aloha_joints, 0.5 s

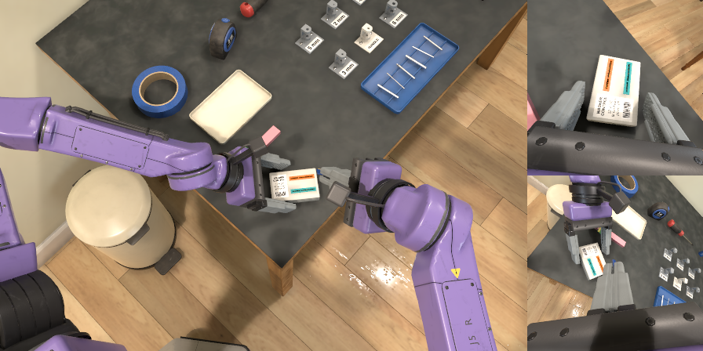R joints 101 12 89 71 113 65 -112, 539 151 188, -5 75 -66, 60 55 58, 1. L joints 136 76 26 129 51 30 29, 508 233 22, 62 -38 -68, -53 -85 0, 78. Torso joints 631. Camera 314 -30 910, 18 32 -93, 79 -61 -5
[2.365, 1.321, 0.458, 2.245, 0.887, 0.517, 0.500, 0.83, 1.756, 0.207, 1.545, 1.240, 1.971, 1.133, -1.946, 0.02, 0.631]

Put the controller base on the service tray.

[2.345, 1.306, 0.471, 2.237, 0.872, 0.504, 0.529, 0.40, 1.755, 0.207, 1.545, 1.239, 1.972, 1.134, -1.948, 0.00, 0.631]
